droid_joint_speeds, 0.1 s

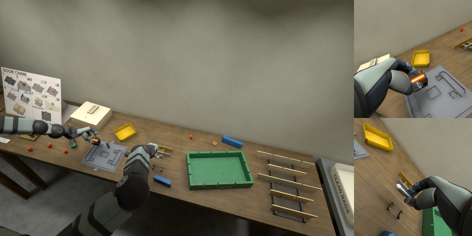R joints 123 39 30 91 26 4 -39, 606 -301 123, 1 0 -100, 100 2 1, 6, tips 13 30 104, 20 49 106, 6 50 104, -8 35 47. L joints 115 17 36 90 8 6 -1, 610 31 124, -2 -52 -86, -100 -1 3, 18, tips 13 -23 104, 19 -54 105, 5 -55 105, -9 -36 47. Torso joints 781. Base. Camera 122 -534 972, 67 15 -72, 26 -96 5

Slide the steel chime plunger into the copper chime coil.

[-0.13, -0.58, 0.27, -0.10, 0.27, 0.04, 0.57, 1.00, 0.000, 0.000, 0.000, 0.000, 0.000, 0.000, 0.000, 0.000, 0.000, 0.000, 0.010, -0.012, -0.08, -0.19, 0.09, 0.01, 0.06, 0.17, 0.16, 0.96, 0.000, 0.000, 0.000, 0.000, 0.000, 0.000, 0.000, 0.000, 0.000, 0.000, 0.000, 0.000, 0.000, 0.000, 0.000, 0.00]
